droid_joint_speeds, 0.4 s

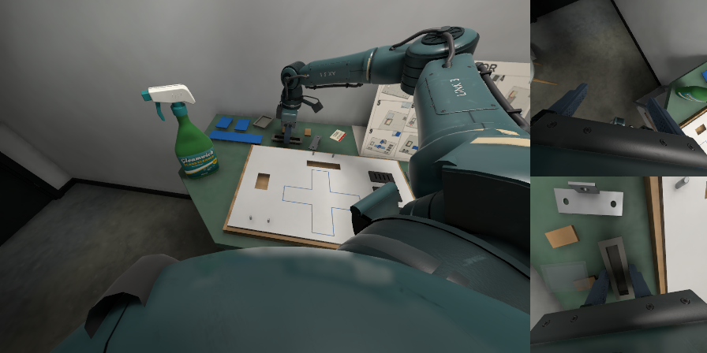R joints 106 54 -124 79 -76 72 -28, 516 -392 14, -1 0 -100, -74 68 0, 36. L joints 140 68 -99 120 -80 99 -122, 396 302 309, 46 7 -88, 14 -99 -1, 105. Torso joints 305. Base. Head -31 49. Camera 96 -40 417, 56 -34 -76, -52 -86 0

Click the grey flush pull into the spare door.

[0.05, 0.01, 0.01, 0.02, 0.00, 0.05, 0.00, 0.80, 0.00, 0.00, 0.00, 0.00, 0.00, 0.00, 0.00, 0.05, 0.000, 0.000, 0.000, 0.000, 0.00, 0.00]
